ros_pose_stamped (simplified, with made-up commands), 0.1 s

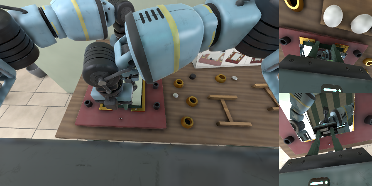R 367 85 863, 2 0 -100, -2 -100 0, 40. L 607 79 866, -2 0 -100, -2 -100 0, 40. Base. Camera 204 3 1228, 52 2 -85, 4 -100 0
right_pose: {position: {x: 0.3671, y: 0.0854, z: 0.8634}, orientation: {x: 1.000, y: -0.012, z: 0.009, w: 0.002}}
right_gripper: {position: 0.0403}
left_pose: {position: {x: 0.6071, y: 0.0788, z: 0.8664}, orientation: {x: -1.000, y: 0.012, z: 0.010, w: 0.001}}
left_gripper: {position: 0.0402}
base: {forward: 0.0000, left: 0.0000, turn_left: 0.000}

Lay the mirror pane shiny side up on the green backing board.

right_pose: {position: {x: 0.3768, y: 0.0848, z: 0.8626}, orientation: {x: 1.000, y: -0.016, z: 0.026, w: 0.001}}
right_gripper: {position: 0.0401}
left_pose: {position: {x: 0.5987, y: 0.0759, z: 0.8625}, orientation: {x: -1.000, y: 0.017, z: 0.024, w: 0.004}}
left_gripper: {position: 0.0401}
base: {forward: 0.0001, left: 0.0000, turn_left: 0.000}
